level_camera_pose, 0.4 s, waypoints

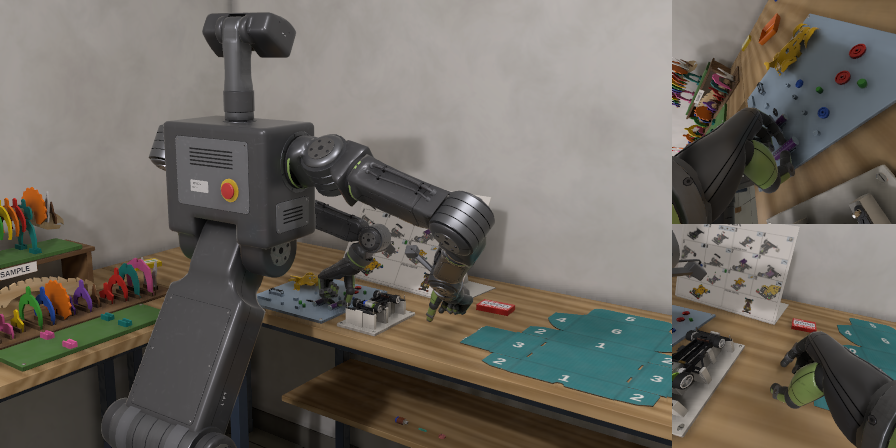R 232 617 1696, -28 86 44, 67 -15 73, 17, tips 15 24 124, 15 70 125, 7 44 74, -10 40 66, -21 39 60. L -7 662 1862, -13 98 -17, 80 0 -61, 2, tips 18 -34 106, 19 -59 108, 6 -43 67, -10 -40 60, -21 -39 54. Base. Camera 664, 0 23 97, 100 0 0
R558654674472586544567485573017t500500500i500500500m500500500r500500500l500500500 L498666715487598483580500439002t500500500i500500500m500500500r500500500l500500500 B500500500

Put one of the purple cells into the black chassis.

Rm500499499l500500499 L499662715486598484574500433000t501497498i501505497m500500497r500499498l500499497
